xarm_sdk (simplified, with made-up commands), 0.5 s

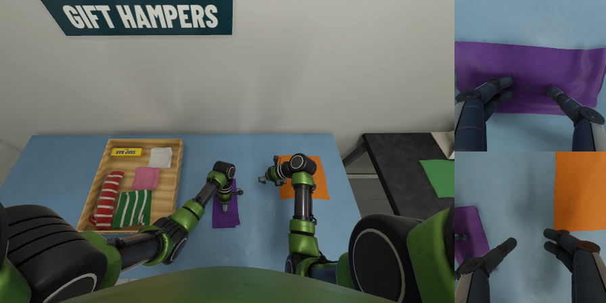R 417 -206 141, 9 -1 -100, 0 -100 1, 42, tips 0 -30 146, 12 29 146, -12 29 146. L 359 11 29, 2 0 -100, -100 -2 -2, 54, tips 0 36 146, 12 -35 147, -12 -35 147. Base. Head 0 60. Camera 99 -1 989, 49 0 -87, 0 -100 0
right.set_servo_cartesian([416.7, -205.6, 140.7, 179.7, -5.2, 0.2])
right.set_gripper_position(282)
right.move_thumb(0.0, -30.0, 145.6)
right.move_index(11.5, 28.9, 146.5)
right.move_middle(-11.5, 29.0, 146.5)
left.set_servo_cartesian([358.6, 10.9, 29.1, -179.0, 0.0, -88.7])
left.set_gripper_position(367)
left.move_thumb(0.0, 36.3, 146.0)
left.move_index(11.5, -35.3, 146.8)
left.move_middle(-11.5, -35.0, 146.8)
base.move(0.0, 0.0, 0.0)
head.move(0.0, 60.3)

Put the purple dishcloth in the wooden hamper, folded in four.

right.set_servo_cartesian([416.8, -205.4, 140.6, 179.7, -5.2, 0.2])
right.set_gripper_position(284)
right.move_thumb(0.0, -29.5, 145.5)
right.move_index(11.5, 28.4, 146.4)
right.move_middle(-11.5, 28.8, 146.5)
left.set_servo_cartesian([358.5, 10.9, 13.7, -179.0, -0.1, -88.6])
left.set_gripper_position(370)
left.move_thumb(0.0, 36.0, 146.0)
left.move_index(11.5, -35.1, 146.9)
left.move_middle(-11.5, -35.3, 146.8)
base.move(-0.1, -0.1, 0.0)
head.move(-0.1, 60.2)
